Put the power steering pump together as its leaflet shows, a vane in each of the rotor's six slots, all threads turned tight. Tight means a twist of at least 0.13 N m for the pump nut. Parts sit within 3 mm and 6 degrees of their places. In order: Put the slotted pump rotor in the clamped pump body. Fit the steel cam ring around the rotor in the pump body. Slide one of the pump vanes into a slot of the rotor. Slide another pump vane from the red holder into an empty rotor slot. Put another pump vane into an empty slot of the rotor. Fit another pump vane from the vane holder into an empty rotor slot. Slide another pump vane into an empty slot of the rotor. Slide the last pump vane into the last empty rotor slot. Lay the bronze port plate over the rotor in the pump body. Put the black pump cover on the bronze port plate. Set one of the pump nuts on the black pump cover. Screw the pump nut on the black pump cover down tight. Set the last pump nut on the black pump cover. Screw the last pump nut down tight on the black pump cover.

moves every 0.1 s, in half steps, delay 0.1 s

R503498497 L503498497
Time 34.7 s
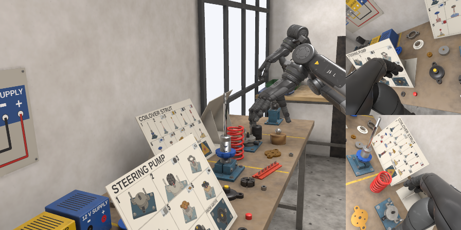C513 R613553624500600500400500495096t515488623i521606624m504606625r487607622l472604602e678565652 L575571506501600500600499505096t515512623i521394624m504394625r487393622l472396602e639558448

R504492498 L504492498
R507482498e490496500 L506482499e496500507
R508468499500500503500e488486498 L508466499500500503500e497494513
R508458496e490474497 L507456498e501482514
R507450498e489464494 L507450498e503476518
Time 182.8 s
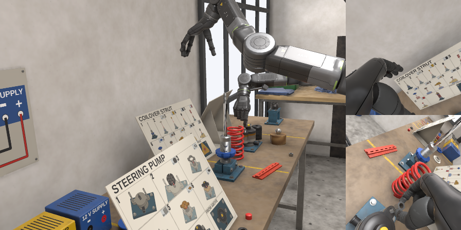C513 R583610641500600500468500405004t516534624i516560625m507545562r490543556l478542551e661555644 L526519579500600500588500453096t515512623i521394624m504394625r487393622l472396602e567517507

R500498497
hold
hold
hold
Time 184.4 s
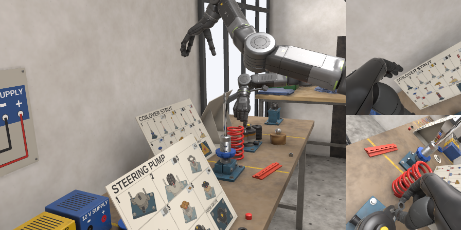C513 R583612641500600500468500405004t516534624i516560625m507545562r490543556l478542551e660556643 L526519579500600500588500453096t515512623i521394624m504394625r487393622l472396602e567517507

R501514498
R501514498
R501514498
R500514497
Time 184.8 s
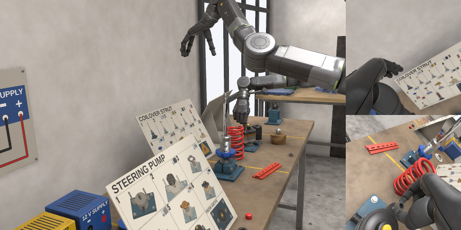C513 R583615641500600500468500405004t516534624i516560625m507545562r490543556l478542551e659557643 L526519579500600500588500453096t515512623i521394624m504394625r487393622l472396602e567517507

hold
hold
hold
R501500498500532500500t500515496i502486495
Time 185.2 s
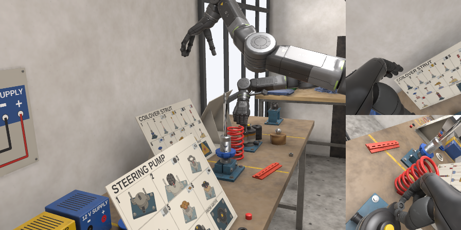C513 R583616641500600500468500405004t516533624i516560625m507545562r490543556l478542551e659558642 L526519579500600500588500453096t515512623i521394624m504394625r487393622l472396602e567517507

R501500498500568500500t501516495i503485494e568498525
R501500498500594500500
R501500498500604500500
R501500498500602500500
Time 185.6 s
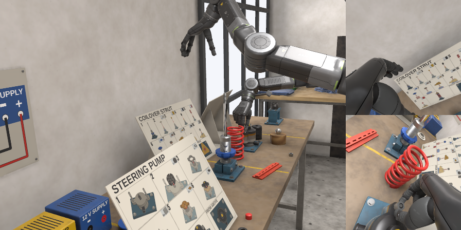C513 R583616641501600501425501434004t516533624i517560625m507545562r490543556l478542551e673557647 L526519579500600500588500453096t515512623i521394624m504394625r487393622l472396602e567517507

R500500497500594503500
R500500497500584503500e539478509
R501500496502580501500
R501500496500580500500
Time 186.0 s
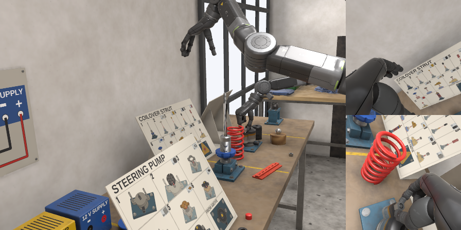C513 R583617642501600500402501480004t516533624i517559624m507545562r490543556l478542551e681554648 L526519579500600500588500453096t515512623i521394624m504394625r487393622l472396602e567517507

R501500496500580500500
R500500497500580503500
R500500497502590501500
R500500497502604501500
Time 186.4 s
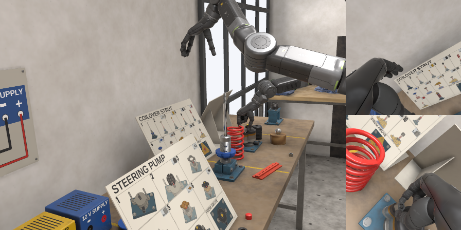C513 R583617642501600500405501532004t514533624i517559624m507545562r490543556l478542551e683554649 L526519579500600500588500453096t515512623i521394624m504394625r487393622l472396602e567517507

R498500496500616500500
R498500496502626501500
R498498496503632500500t505517495i501486496e394534465
R500498497503636500500
